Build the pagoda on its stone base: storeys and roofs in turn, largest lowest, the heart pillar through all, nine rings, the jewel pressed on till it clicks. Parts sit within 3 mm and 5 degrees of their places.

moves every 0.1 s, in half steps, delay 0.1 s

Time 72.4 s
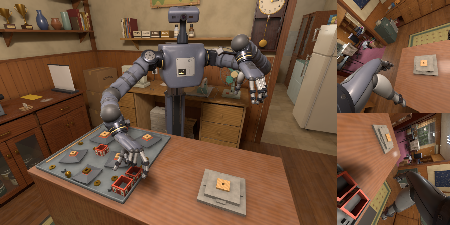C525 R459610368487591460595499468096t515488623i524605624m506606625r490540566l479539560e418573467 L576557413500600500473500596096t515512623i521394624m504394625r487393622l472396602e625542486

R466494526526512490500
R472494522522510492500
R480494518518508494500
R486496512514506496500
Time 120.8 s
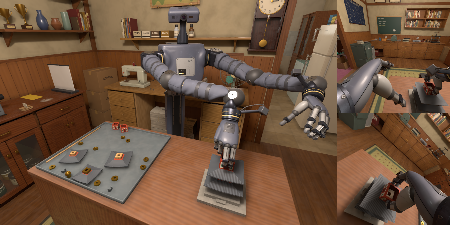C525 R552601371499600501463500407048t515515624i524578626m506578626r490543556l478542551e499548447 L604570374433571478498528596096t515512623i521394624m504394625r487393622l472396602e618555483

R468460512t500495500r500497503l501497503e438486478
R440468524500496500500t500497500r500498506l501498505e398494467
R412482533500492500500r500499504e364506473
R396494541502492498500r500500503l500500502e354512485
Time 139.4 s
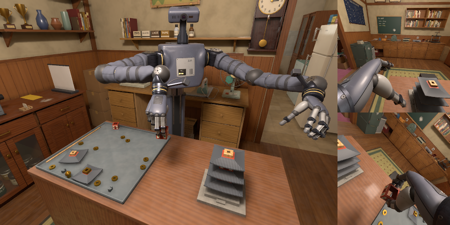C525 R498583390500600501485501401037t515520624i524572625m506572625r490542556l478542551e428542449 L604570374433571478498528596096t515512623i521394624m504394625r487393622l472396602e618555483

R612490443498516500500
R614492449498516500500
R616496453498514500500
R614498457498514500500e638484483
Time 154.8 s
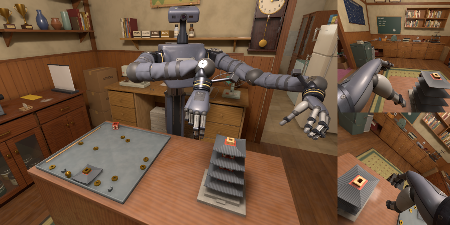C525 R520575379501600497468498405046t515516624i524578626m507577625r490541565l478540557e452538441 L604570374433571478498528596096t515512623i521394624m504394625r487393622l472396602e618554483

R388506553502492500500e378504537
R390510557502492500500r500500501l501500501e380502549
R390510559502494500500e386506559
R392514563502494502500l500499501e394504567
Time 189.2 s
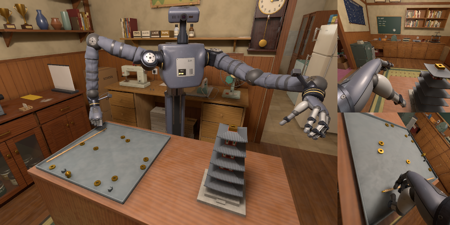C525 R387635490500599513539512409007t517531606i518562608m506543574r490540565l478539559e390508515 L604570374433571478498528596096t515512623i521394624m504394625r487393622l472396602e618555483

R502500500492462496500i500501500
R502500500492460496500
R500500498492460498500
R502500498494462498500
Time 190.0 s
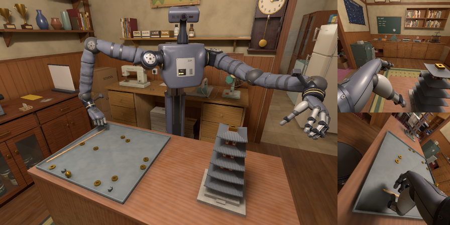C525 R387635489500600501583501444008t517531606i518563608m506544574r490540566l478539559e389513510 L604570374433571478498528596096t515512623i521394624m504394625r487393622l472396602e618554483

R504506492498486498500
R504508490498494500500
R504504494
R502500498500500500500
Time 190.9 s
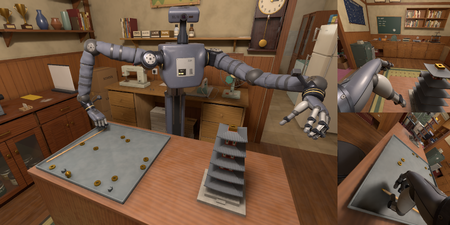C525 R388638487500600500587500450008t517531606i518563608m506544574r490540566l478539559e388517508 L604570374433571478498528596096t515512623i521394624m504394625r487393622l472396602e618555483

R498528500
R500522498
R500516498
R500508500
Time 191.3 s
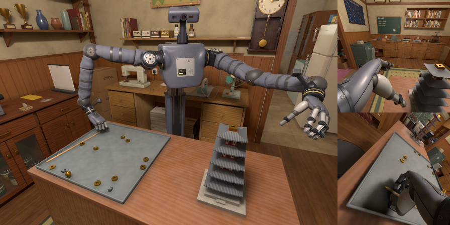C525 R388643487500600500587500450008t517531606i518563608m506544574r490540566l478539559e388522506 L604570374433571478498528596096t515512623i521394624m504394625r487393622l472396602e618554483

hold
hold
R500502502502500500500t500504500i500497501
Rt500505500i500496501
hold
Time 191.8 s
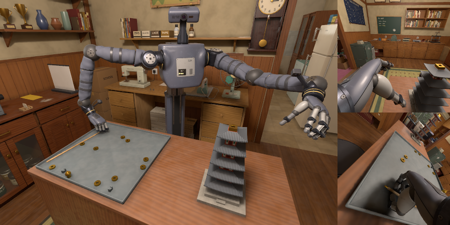C525 R388643487501600500587500450004t517533606i518561608m506543574r490540566l478539559e388522506 L604570374433571478498528596096t515512623i521394624m504394625r487393622l472396602e618554483

Ri500495500
Ri500495500
Rt500501500
Rt500502500i500496500
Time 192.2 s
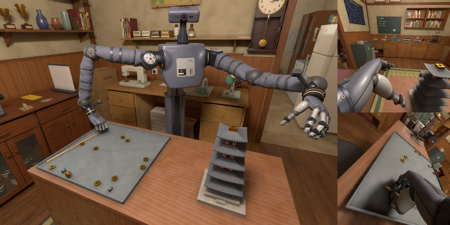C525 R388643487500600500587500450000t517536606i519557607m506543574r490540566l478539559e388522506 L604570374433571478498528596096t515512623i521394624m504394625r487393622l472396602e618555483

Rt500503500i500496500
Rt500499500i500499500
Rt500501498i500498499m500500498r500500498l501500499
Rt501503498i501497498m500500497r500500497l501500497
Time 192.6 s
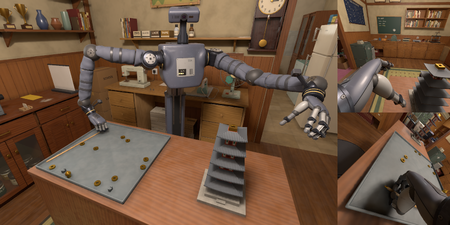C525 R388643487500600500587500450000t517536606i519555607m507544573r490540565l479539559e388522506 L604570374433571478498528596096t515512623i521394624m504394625r487393622l472396602e618555483

R498494500t501504498m500500497
R498484500m500500497r500500497l501500497
R500474500i500497499m500500497r500500497
R502468500m500500497l500501498
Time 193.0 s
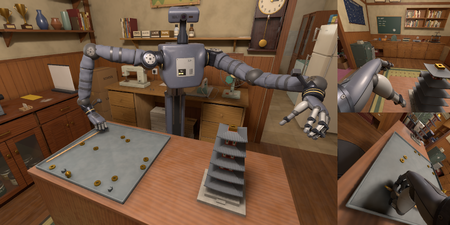C525 R388639487500600500587500450000t518537606i519555607m507544569r490540561l479539555e388519507 L604570374433571478498528596096t515512623i521394624m504394625r487393622l472396602e618555483

R502478502m500500497r500500497l500500498
Ri501496498m500500497l500500498
hold
Rm500500497r500501498l500501499
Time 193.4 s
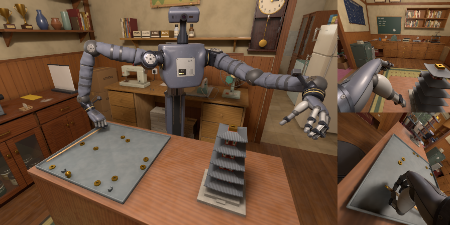C525 R388638487500600501587500450000t518537606i519555607m507544566r490540559l479539553e388516508 L604570374433571478498528596096t515512623i521394624m504394625r487393622l472396602e618554483

hold
hold
R500498500m500501499r499501499l500501499
R500492500e500494504 Le502494502
R500486500e500486504 Le500488502
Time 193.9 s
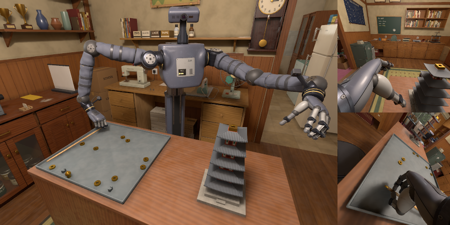C525 R388637487500600501587500450000t518537606i519555607m507544564r490541557l478541552e388516508 L604570374433571478498527596096t515512623i521394624m504394625r487393622l472396602e618554483

R500480500r500502499e500480502 Le496486500
R500474500e500474500 L500504500e494484500
R500468500e500468500 L500504500e494480500
R500464500e500464500 Le494476500
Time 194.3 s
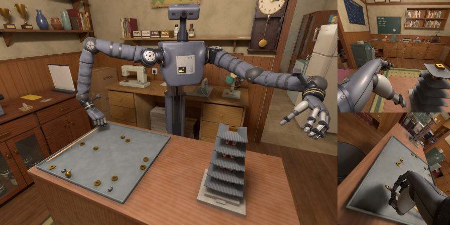C525 R388632487500600501587500450000t518537606i519555607m507545564r490543556l478541552e388510508 L604570374433571478498528596096t515512623i521394624m504394625r487393622l472396602e617550483

R500462500e500462500 Le492474500
R500462500e500462500 Le490472498
R500462500e500462500 Le488470496
R500464500e500464498 L500500500e488468496
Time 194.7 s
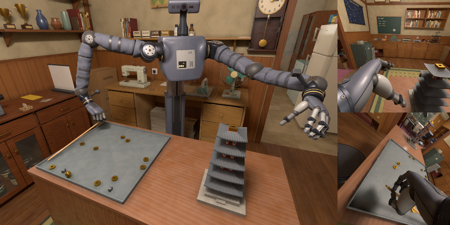C525 R388623487500600501587500450000t518536606i519555608m507545564r490543556l478541552e388501508 L604570374433571478498528596096t515512623i521394624m504394625r487393622l472396602e615544483

R500466500e500466498 Le488466494
R500470502e500470500 Le488468494
R500474502498500500500e500474500 L500498500e490472494
R502480500e500480500 Le492478494
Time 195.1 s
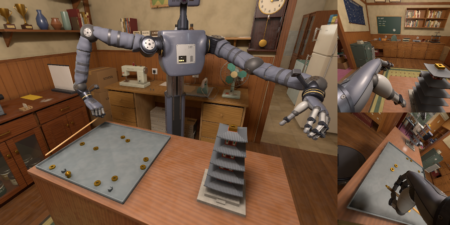C525 R388616487500600500587500450000t518536606i519555608m507545564r490543556l478541552e388494508 L604570374433571478498528596096t515512623i521394624m504394625r487393622l472396602e612537481

R502488500
hold
hold
hold
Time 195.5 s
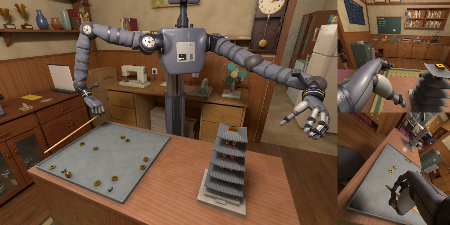C525 R388614487500600500587500450000t518536606i519555608m507545564r490543556l478541552e388493508 L604570374433571478498528596096t515512623i521394624m504394625r487393622l472396602e612535481

R500482500
R498462500
R498446500504500498500
R500434500510500494500
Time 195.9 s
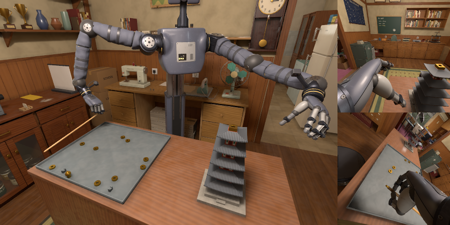C525 R388609487500600500587500450000t518536606i519555608m507545564r490543556l478541552e390487510 L604570374433571478498528596096t515512623i521394624m504394625r487393622l472396602e612535481

R500418498514500490500
R500406496516500488500
R498396496520500486500
R498388496522500484500
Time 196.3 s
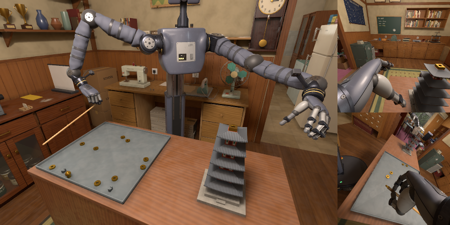C525 R388590487508599511587499450000t518536606i519555608m507545564r490543556l478541552e396474508 L604570374433571478498528596096t515512623i521394624m504394625r487393622l472396602e612535481

R496384498522500484500
R498384498522500484500
R498384496522500484500
R500384494522500484500
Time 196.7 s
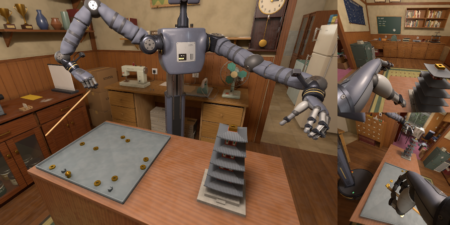C525 R388560486520593530587498450000t518536606i519555608m507545564r490543556l478541552e404462505 L604570374433571478498528596096t515512623i521394624m504394625r487393622l472396602e612535481

R502386494522500484500
R506388490522502482500
R510398488520510478500
R512410488518518476500
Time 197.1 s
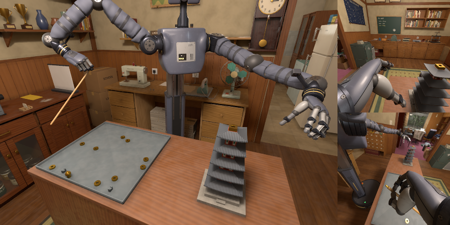C525 R389538485530585543586496448000t518536606i519555608m507545564r490543556l478541552e410457503 L604570374433571478498528596096t515512623i521394624m504394625r487393622l472396602e612535481

R514418484516520474500
R518422482514520472500e494496518
R522428480512518474500e480500554
R524436480512516476500e465516592
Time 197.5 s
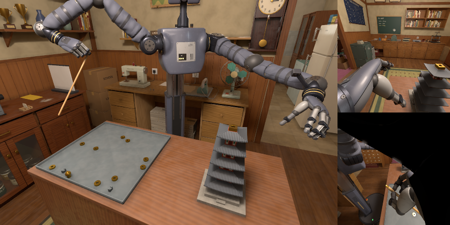C525 R394519481551572547576488436000t518536606i519555607m507545564r490543556l478541552e409456508 L604570374433571478498527596096t515512623i521394624m504394625r487393622l472396602e611534481

R534434476510518478500e467524602
R546422466504524480500e483516592
R560420458502528482500e495510582
R570426450502528482500e495516574
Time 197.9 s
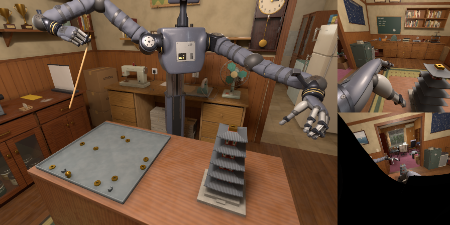C525 R403503475568560541563481424000t518536606i519555607m507545564r490543556l478541552e404459528 L604570374433571478498528596096t515512623i521394624m504394625r487393622l472396602e611534481

R576436445502528482500e492526568
R580444443500528482500e490532560
R582454441500528482500e500514540
R586466439500528484500e504504528
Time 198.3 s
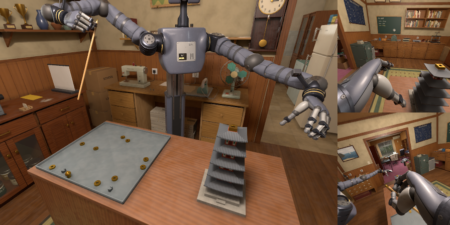C525 R421489462582550527544474414000t518536606i519555607m507545564r490543556l478541552e403464540 L604570374433571478498528596096t515512623i521394624m504394625r487393622l472396602e611535481

R590474435500530484500t500503500i501495497e502506520
R594480433500530484500e502502510
R594488433500528484500
R592494433500528482500
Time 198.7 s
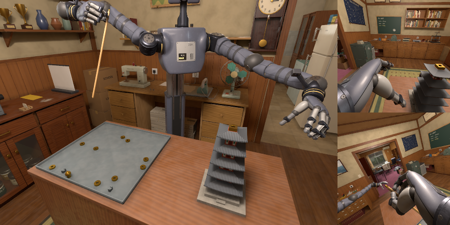C525 R445482446592538507520470406000t518536607i519554607m507545564r490543556l478541552e403464542 L604570374433571478498528596096t515512623i521394624m504394625r487393622l472396602e611534481

R592496433502530482500
R592498433502530484500
R594498433500530484500
R594498431500530484500
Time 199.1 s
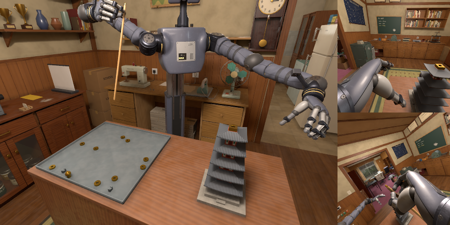C525 R466479431596525488496470405000t518536607i519554607m507545564r490543556l478541552e398469535 L604570374433571478498528596096t515512623i521394624m504394625r487393622l472396602e611534481

R584500437502526486500
R570504446502522488500
R562504454502520490500
R558500460502518492500
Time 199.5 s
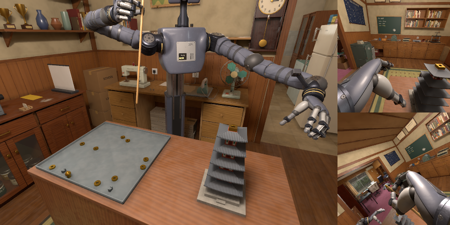C525 R481479420595516474479472406000t518536607i519554607m507545564r490543556l478541552e388495510 L604570374433571478498528596096t515512623i521394624m504394625r487393622l472396602e611534481

R550498464500516492500
R546500466500514492500e547638366
R546500468502514492500e561590386
R552496466500516492500e573566393
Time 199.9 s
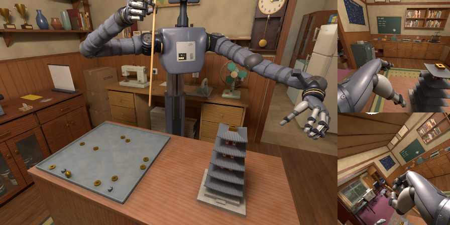C525 R492478412592511463467474409000t518536607i519554607m507545564r490543556l478541552e396523481 L604570374433571478498528596096t515512623i521394624m504394625r487393622l472396602e611534481

R568496456500518488500e603566381
R584496445500522486500e631558377
R594496437502526484500t500504498i500496498e645542389
R600494435502526484500t500505498e649528409
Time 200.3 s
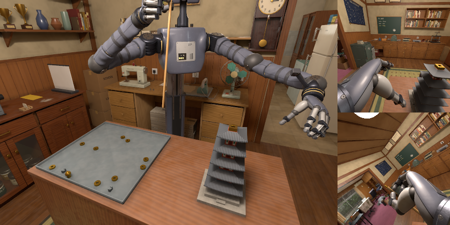C525 R507476401587503450452478415000t518536607i519554607m507545564r490543556l478541552e423535456 L604570374433571478498528596096t515512623i521394624m504394625r487393622l472396602e611535481

R600494437500526484500e650514429
R596492437500528484500e646506447
R594492439500528484500e642494461
R592496439500526484500e634486475
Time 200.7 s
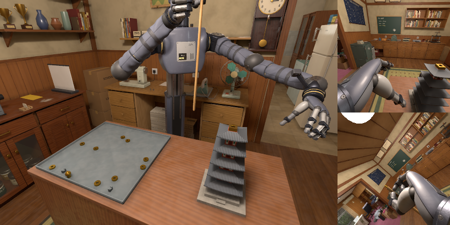C525 R531474384573492432431487429000t518536607i519554608m507545564r490543556l478541552e456535443 L604570374433571478498528596096t515512623i521394624m504394625r487393622l472396602e611535481

R584500445500522486500e614486489
R570504452500518490500e586476495
R554514460500510494500e556480498
R540520468e538490500
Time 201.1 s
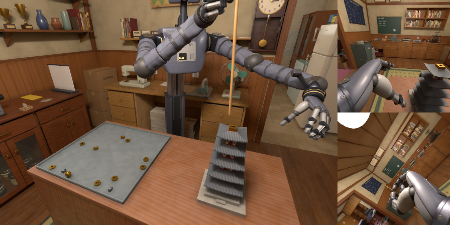C525 R547474374563487423422492438000t518536607i519554608m507545564r490543556l478541552e476531442 L605571374433571478498528596096t515512623i521394624m504394625r487393622l472396602e611534481

R526522476
R518518484
R510510492
hold
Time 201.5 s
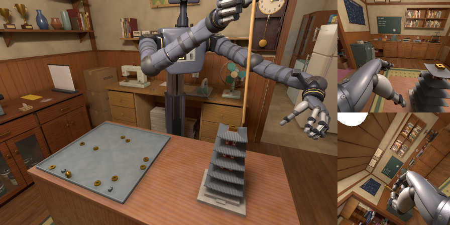C525 R552478369562487423422493438000t518536607i519554608m507545564r490543556l478541552e480531442 L604570374433571478498528596096t515512623i521394624m504394625r487393622l472396602e611535481

R498500502
hold
hold
hold
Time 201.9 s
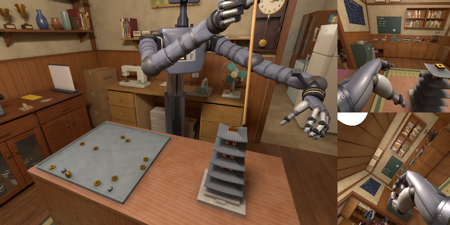C525 R552478369562487423422493438000t518536607i519554608m507545564r490543556l478541552e480531442 L604570374433571478498528596096t515512623i521394624m504394625r487393622l472396602e611535481

R500500500502500502500
R500502500504500504500
R500502502504500506500
R500504502504500508500
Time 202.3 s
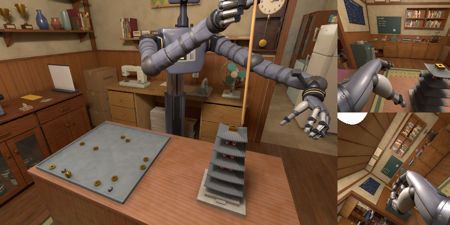C525 R552479369563490423422492438000t518536607i519554608m507545564r490543556l478541552e479531442 L604570374433571478498528596096t515512623i521394624m504394625r487393622l472396602e611535481

R498504500504500508500
R500502500504500506500
R500500500
hold
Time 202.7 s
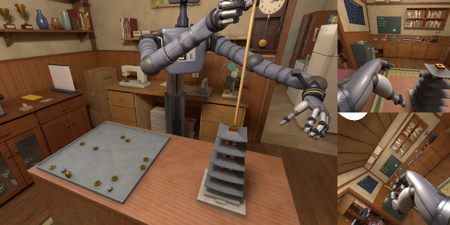C525 R552480369563495423422490438000t518536607i519554608m507545564r490543556l478541552e479530442 L604570374433571478498528596096t515512623i521394624m504394625r487393622l472396602e611535481

Rt501505497
hold
hold
R498502502
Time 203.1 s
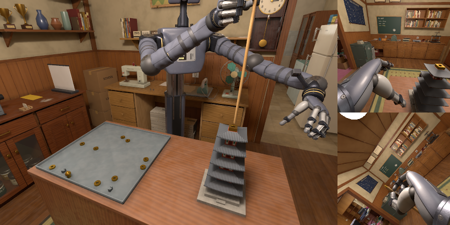C525 R552480369563495422422490438000t518536607i519554608m507545564r490543556l478541552e479530442 L604570374433571478498528596096t515512623i521394624m504394625r487393622l472396602e611535481

R496504502
R496504502
hold
R500506500
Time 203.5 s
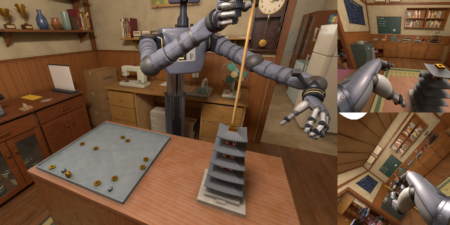C525 R552480369563495422422490438000t518536607i519554608m507545564r490543556l478541552e478531442 L604570374433571478498528596096t515512623i521394624m504394625r487393622l472396602e611535481

R500510500
R500516502
R500518502
hold
